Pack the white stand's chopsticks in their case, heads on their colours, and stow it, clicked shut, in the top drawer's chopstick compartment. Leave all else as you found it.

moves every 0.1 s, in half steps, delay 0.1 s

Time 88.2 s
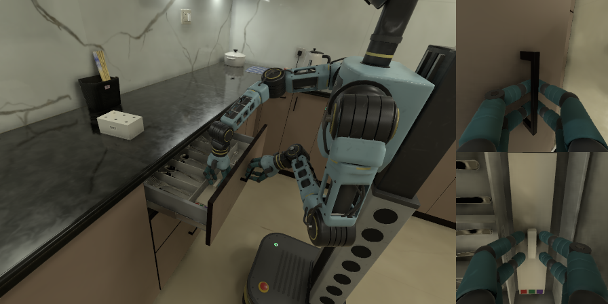C533 R505644417500600499591500459020t519482631i519518631m481519631r481482631e555555465 L538640428431566531560575473000t519507631i519498628m481498628r481507631e576607334

R502358499t500499500
R503344498
R503344498
R503356498
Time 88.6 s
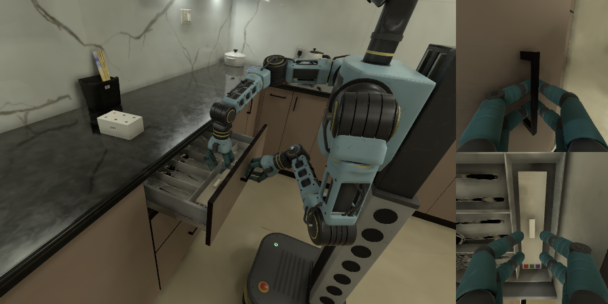C533 R505624417500600499591500459022t519481631i519519631m481519631r481480631e555542470 L538640428431566531560575473000t519507631i519498628m481498628r481507631e576606334

R502382499e506440510
R502412499
R503446498
R503472498
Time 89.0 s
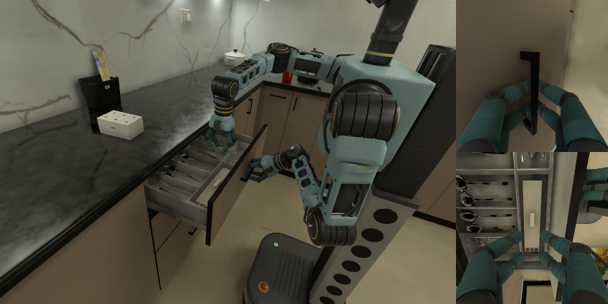C533 R505604417500600499591500459023t519480631i519519631m481519631r481480631e556532473 L538641428431566531560575473000t519507631i519498628m481498628r481507631e576606334

hold
hold
hold
R512494519503500505500 L489494505
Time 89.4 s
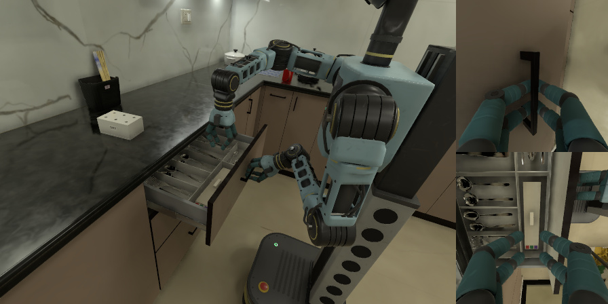C533 R505600417500600499591500460023t519480631i519519631m481519631r481480631e556531473 L538640428431566531560575473000t519507631i519498628m481498628r481507631e576606334

R521490541505500511500 L473494513
R536484575508500521500 L448492523
R546482601510500527500 L426492533
R555480624513500532500e583460608 L404492542
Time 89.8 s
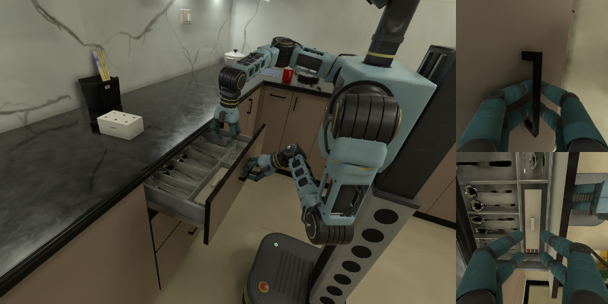C533 R509599424493600502591507460023t519480631i519519631m481519631r481480631e559529479 L534640430431566531560575473000t519507631i519498628m481498628r481507631e575607336

R562476638515500535500e606458615 L392492547
R566474645517500539500e624466613 L387490550
R571472649517500539500e641480607 L386490551
R570472650517500539500e660494599 L384490552
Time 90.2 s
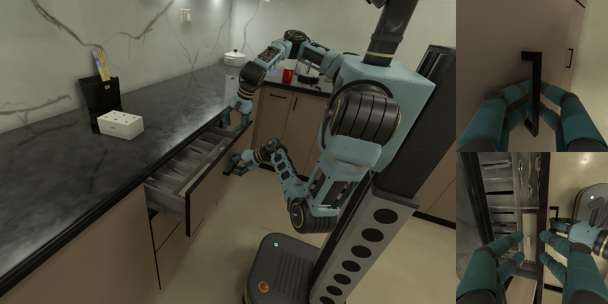C533 R517595446473596510588529461023t519480631i519519631m481519631r481480631e574522497 L518641437431566530560575473000t519507631i519498628m481498628r481507631e568607343

R570474647517500539500 L384490552r500466475
R565476636516500537500 L387490550e433478562
R558478622514502534500 L395488548
R547482596513502527500 L407488540
